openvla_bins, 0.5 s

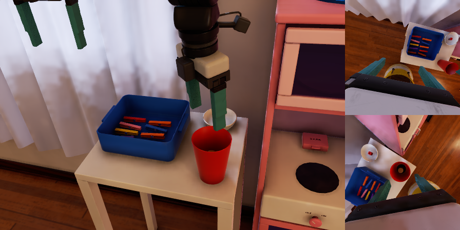R 71 -6 634, 15 77 62, 46 50 -73, 80. L -261 -169 698, 8 80 59, 95 11 -29, 110. Camera 581, -8 -80 -59

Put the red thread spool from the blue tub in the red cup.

124 122 118 128 128 128 184 128 128 128 128 128 128 255
